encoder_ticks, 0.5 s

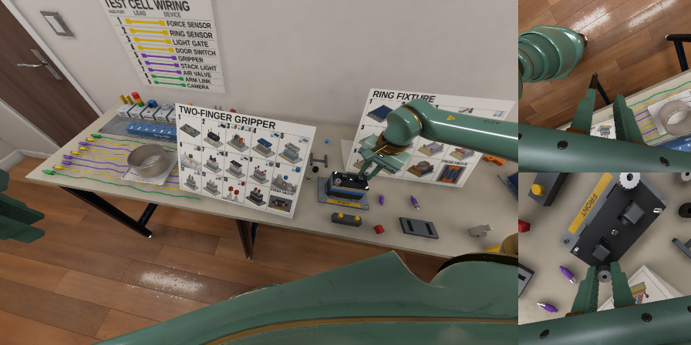R joints 59 84 -69 112 -127 92 -115, 367 -443 100, 0 -1 -100, 90 44 0, 17. L joints 92 73 -62 137 160 -137 52, 304 295 296, 0 0 -100, 91 40 0, 25. Torso joints 374. Base. Camera 126 -19 553, 59 -15 -80, -25 -97 0
2718,3005,1261,3326,600,3100,743,17,3094,2880,1340,3605,3866,489,2639,25,374,0,0,2048

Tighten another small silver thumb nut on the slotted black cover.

2685,3006,1295,3329,595,3101,1205,32,3095,2880,1341,3606,3866,489,2639,25,374,0,0,2048
